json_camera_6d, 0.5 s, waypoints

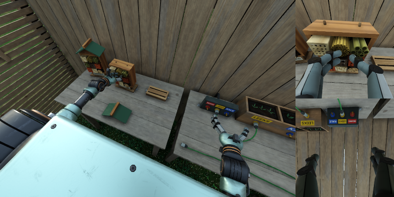R 414 129 571, 45 -55 71, -89 -34 31, 126, tips 0 -75 146, 12 74 147, -12 74 147. L -228 -176 873, 34 -42 84, 92 32 -21, 20, tips 0 20 146, 12 -16 145, -12 -18 147. Base. Camera 841, 0 -56 -83
{"right": {"position": [0.414, 0.129, 0.571], "rotation": [-0.066, 0.768, 0.637, -0.889, -0.335, 0.312], "gripper": 0.126, "thumb": [0.000, -0.075, 0.146], "index": [0.012, 0.074, 0.147], "middle": [-0.012, 0.074, 0.147]}, "left": {"position": [-0.228, -0.176, 0.873], "rotation": [0.183, -0.846, -0.501, 0.924, 0.322, -0.208], "gripper": 0.020, "thumb": [0.000, 0.020, 0.146], "index": [0.012, -0.016, 0.145], "middle": [-0.012, -0.018, 0.147]}, "base": [0.000, 0.000, 0.000]}

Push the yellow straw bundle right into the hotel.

{"right": {"position": [0.415, 0.128, 0.572], "rotation": [-0.066, 0.769, 0.636, -0.889, -0.335, 0.312], "gripper": 0.126, "thumb": [0.000, -0.075, 0.146], "index": [0.012, 0.074, 0.147], "middle": [-0.012, 0.074, 0.147]}, "left": {"position": [-0.236, -0.158, 0.862], "rotation": [0.181, -0.847, -0.500, 0.924, 0.321, -0.208], "gripper": 0.024, "thumb": [0.000, 0.020, 0.146], "index": [0.012, -0.022, 0.148], "middle": [-0.012, -0.019, 0.147]}, "base": [0.000, 0.000, -0.001]}
